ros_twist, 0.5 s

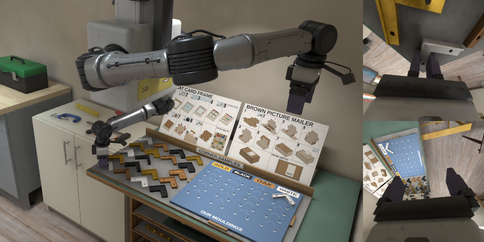R 584 -35 589, 0 0 -100, 0 -100 0, 94. L -237 50 27, 0 0 -100, 71 -70 0, 17. Base. Camera 732 -906 902, -46 78 -43, 84 53 7

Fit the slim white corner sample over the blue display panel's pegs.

right_twist: {linear: {x: 0.000, y: 0.000, z: 0.000}, angular: {x: 0.00, y: 0.00, z: 0.00}}
right_gripper: {position: 0.094}
left_twist: {linear: {x: 0.046, y: 0.013, z: 0.098}, angular: {x: 0.00, y: 0.00, z: 0.00}}
left_gripper: {position: 0.000}
cmd_vel: {linear: {x: 0.000, y: 0.000}, angular: {z: 0.000}}
